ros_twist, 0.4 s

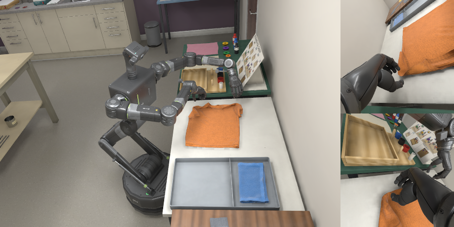R 288 335 88, -15 7 -99, 23 97 3, 30, tips 15 25 124, 21 69 126, 4 69 125, -12 70 122, -28 72 109. L 510 476 85, 8 -9 -99, -68 72 -13, 30, tips 15 -24 124, 21 -69 125, 4 -70 125, -12 -70 121, -28 -72 109. Base. Camera 1165 -1134 1305, -49 62 -61, 84 53 -13

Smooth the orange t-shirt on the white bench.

right_twist: {linear: {x: 0.032, y: -0.040, z: 0.052}, angular: {x: -0.08, y: -0.03, z: -0.35}}
right_gripper: {position: 0.030}
right_thumb: {thumb_x: 0.000, thumb_y: 0.000, thumb_z: 0.000}
right_index: {index_x: 0.000, index_y: 0.000, index_z: 0.000}
right_middle: {middle_x: 0.000, middle_y: 0.000, middle_z: 0.000}
right_ring: {ring_x: 0.000, ring_y: 0.000, ring_z: 0.000}
right_little: {little_x: 0.000, little_y: 0.000, little_z: 0.000}
left_twist: {linear: {x: -0.007, y: -0.006, z: 0.050}, angular: {x: 0.05, y: 0.07, z: 0.30}}
left_gripper: {position: 0.030}
left_thumb: {thumb_x: 0.000, thumb_y: 0.000, thumb_z: 0.000}
left_index: {index_x: 0.000, index_y: 0.000, index_z: 0.000}
left_middle: {middle_x: 0.000, middle_y: 0.000, middle_z: 0.000}
left_ring: {ring_x: 0.000, ring_y: 0.000, ring_z: 0.000}
left_little: {little_x: 0.000, little_y: 0.000, little_z: 0.000}
cmd_vel: {linear: {x: 0.000, y: 0.000}, angular: {z: 0.000}}
